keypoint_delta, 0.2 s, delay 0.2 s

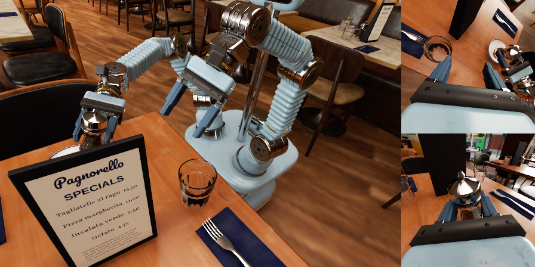R -215 352 377, 2 15 -99, -97 -25 -6, 51. L -14 282 369, -49 77 -42, -82 -24 52, 74. Camera 454, 5 65 76, 100 -8 0

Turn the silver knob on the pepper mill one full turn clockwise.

R449503489486508501501542509 L502501498500500497502500500
